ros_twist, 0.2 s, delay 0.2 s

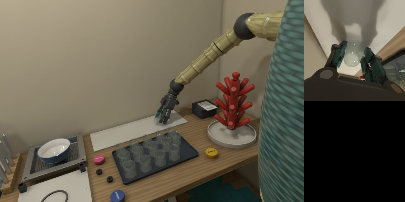R 877 -305 42, 20 46 -86, -92 40 0, 50. Camera 72 430 673, 70 -58 -42, -67 -74 -9

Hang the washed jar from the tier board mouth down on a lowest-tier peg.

twist: {linear: {x: -0.003, y: 0.001, z: 0.054}, angular: {x: -0.01, y: 0.01, z: 0.00}}
gripper: {position: 0.041}
